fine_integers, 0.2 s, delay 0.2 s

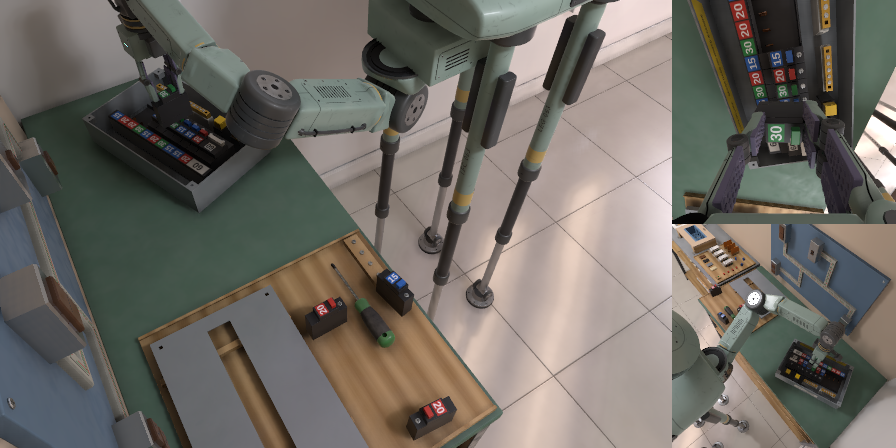R 609 -275 194, -1 1 -100, -99 -16 0, 39. Base. Camera 792 680 923, -32 -51 -80, -84 54 -1
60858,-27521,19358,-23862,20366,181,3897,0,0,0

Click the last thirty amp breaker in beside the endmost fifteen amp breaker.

63176,-36081,18616,-25481,18289,10,3017,-4,0,0
